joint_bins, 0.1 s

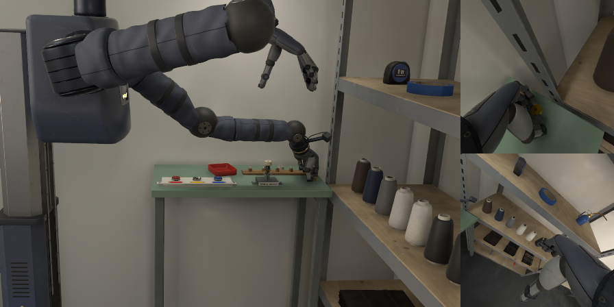R joints 105 17 -80 103 -110 97 -97, 509 14 379, 0 0 -100, 100 0 0, 96, tips 15 -12 123, 21 106 124, 4 106 125, -13 107 122, -28 104 102. L joints 46 17 -1 40 -14 -57 61, 704 462 -2, 16 -8 -98, -47 -88 0, 11, tips 18 -28 106, 18 -64 108, 7 -44 71, -10 -40 63, -21 -39 57. Torso joints 787. Base. Camera 300 -1188 511, 6 97 -25, 100 -6 4

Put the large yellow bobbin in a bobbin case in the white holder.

128 128 128 128 128 128 128 255 128 128 128 128 128 128 128 128 128 128 128 128 128 128 128 128 128 128 128 128 128 128 22 128 128 128 128 128 128 128 128 128 127 127 128 128 128 128 128 128 128 128
